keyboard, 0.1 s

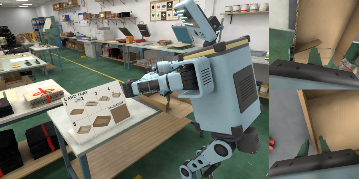R 105 627 1388, 0 100 0, 64 0 -77, 35. L 237 589 1141, 23 96 19, 73 -29 61, 0. Base. Camera 1474, -2 40 92, 100 5 0

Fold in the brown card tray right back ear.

R> d8 r16 w2 q4 L> a2 r12 w3 j2 z15
